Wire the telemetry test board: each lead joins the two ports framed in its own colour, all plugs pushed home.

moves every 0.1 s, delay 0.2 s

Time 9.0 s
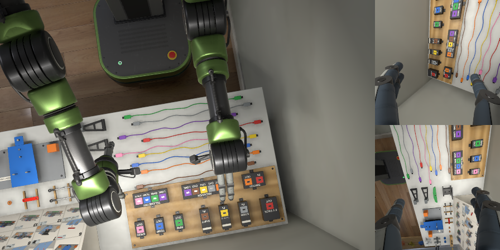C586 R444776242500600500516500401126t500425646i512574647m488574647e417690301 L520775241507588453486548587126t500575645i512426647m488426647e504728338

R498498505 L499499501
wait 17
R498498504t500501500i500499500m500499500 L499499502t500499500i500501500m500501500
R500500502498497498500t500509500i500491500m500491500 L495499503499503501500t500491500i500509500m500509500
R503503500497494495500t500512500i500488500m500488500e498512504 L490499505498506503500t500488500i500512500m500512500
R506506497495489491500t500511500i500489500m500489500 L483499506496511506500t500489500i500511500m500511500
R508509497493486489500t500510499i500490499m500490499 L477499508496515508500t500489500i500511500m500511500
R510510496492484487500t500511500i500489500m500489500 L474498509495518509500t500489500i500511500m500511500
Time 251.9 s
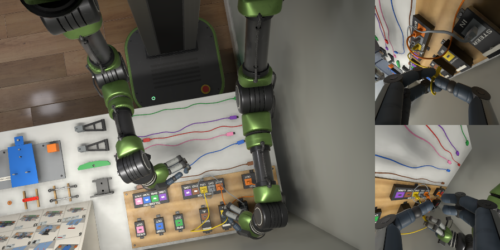C586 R494811241575564514543436564014t500484629i512515631m488515630e434800320 L527825203438578507546544423000t500504627i512488634m488502627e543781298

R514497496520503489500
R512497497518503491500 L500502501
R509498498514502493500
hold
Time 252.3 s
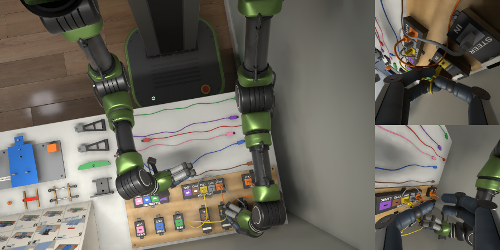C586 R499809239584549525536417544014t500484629i512515631m488515630e436798312 L527830202438578507547544423000t500504627i512488634m488501627e543781299

hold
hold
L499499502499500499500
L501500502497503496500
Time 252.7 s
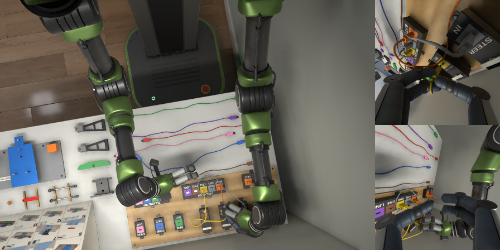C586 R501809239586542528532412535014t500484629i512515631m488515630e436797308 L527830202438578507547544423000t500504627i512488634m488501627e543781299

L502502502496505494500
L502502501496505493500
L500503501497504495500
L497504500498502497500
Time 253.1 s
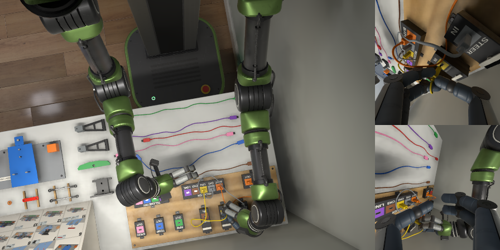C586 R501809239586543528532412535014t500484629i512515631m488515630e436797308 L527831203442581506546539420000t500504627i512488634m488501627e543782299

L496505500
L496504500
Lt500489492i500518488m500505497
Lt500487490i500520487m500507496
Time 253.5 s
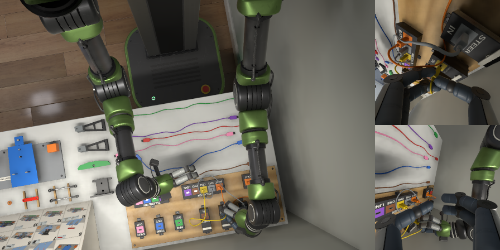C586 R501809239586543528532412535014t500484629i512515631m488515630e436797308 L527832202445583506545536418000t500504627i512488634m488501627e542782300

L499502501t500485488i500522485m500509494
Lt500483485i500524483m500510493
Lt500481483i500526481m500511492
Lt500479481i500528479m500512491
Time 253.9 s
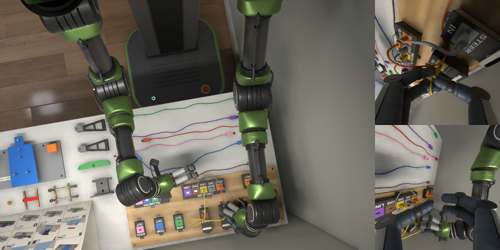C586 R501809239586543528532412535014t500484629i512515631m488515630e436797308 L527832202445583506545536418000t500503626i512488634m488502626e542782300

hold
L500502501
L500504501499501500500
L500507501499503500500
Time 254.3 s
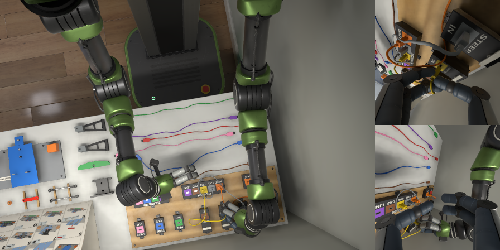C586 R501809239586543528532412535014t500484629i512515631m488515630e436797308 L526832202445583506545536418000t500503626i512488634m488503626e542782300

L499511501500505500500
L499514502500505500500
L498516502
L498516502500502500500t500483485
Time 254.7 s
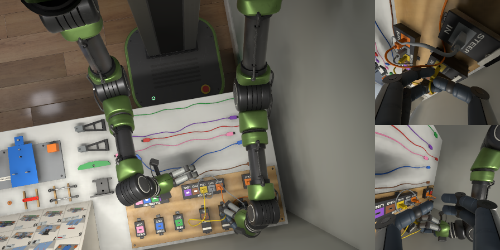C586 R501809239586543528532412535014t500484629i512515631m488515630e436797308 L527833202445583507542535417000t500501625i512486634m488504625e542781299

hold
Lt500485489m500509494
hold
hold
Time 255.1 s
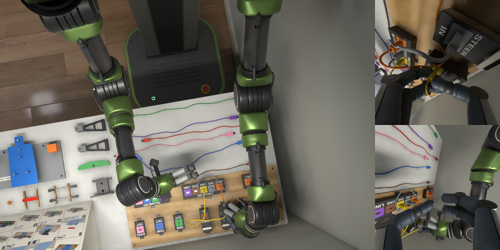C586 R501809239586543528532412535014t500484629i512515631m488515630e436797308 L527835202446584509540535415000t500499621i512484634m488505624e542781298

hold
R500500500503501498500 L499509503
R500500500507502496500 L500509503i500529481m500508494
R500501499512502494500 L501507503t500492495i500525484m500502498
